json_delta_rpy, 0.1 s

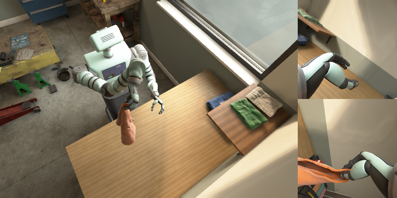R 533 -94 656, 11 -78 -61, 98 0 18, 0, tips 12 30 106, 19 40 105, 4 41 106. L 487 133 288, 62 -78 -14, -78 -62 0, 45, tips 13 -11 104, 18 -68 105, 3 -68 105. Base. Camera 864 -174 1342, -41 26 -88, 49 87 3

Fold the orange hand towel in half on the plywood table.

{"left": {"position": {"x": -0.3, "y": -1.1, "z": -0.4}, "grip": 0.53, "thumb": {"thumb_x": 0.1, "thumb_y": -2.5, "thumb_z": 0.0}, "index": {"index_x": 0.0, "index_y": 2.0, "index_z": 0.0}, "middle": {"middle_x": -0.7, "middle_y": 1.7, "middle_z": 0.0}}}
